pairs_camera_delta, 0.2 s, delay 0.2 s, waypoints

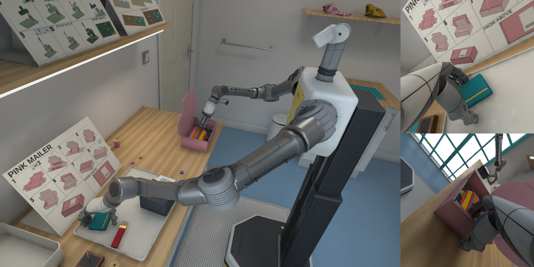R 24 -63 1580, -38 74 56, -29 48 -83, 56, tips 13 15 134, 25 87 136, 6 87 135, -11 87 131. L -387 340 946, -8 83 55, 100 8 1, 86, tips 10 0 134, 25 -102 135, 6 -102 135, -11 -103 131. Base. Camera 851, 7 -83 -55

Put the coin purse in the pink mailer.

R: position x=+0 y=+8 z=+7 rotation rx=+1.1 ry=+0.1 rz=-0.4 grip=+1 thumb thumb_x=+0 thumb_y=+0 thumb_z=+0 index index_x=+2 index_y=+3 index_z=+1 ring ring_x=+0 ring_y=+0 ring_z=+0 | L: position x=-1 y=+0 z=+1 rotation rx=-0.2 ry=+0.4 rz=+0.3 grip=-11 thumb thumb_x=+1 thumb_y=-6 thumb_z=+0 index index_x=+0 index_y=+5 index_z=+0 middle middle_x=+0 middle_y=+5 middle_z=+0 ring ring_x=+0 ring_y=+6 ring_z=+0 | base forward=+0 left=+1 turn_left=+0.0
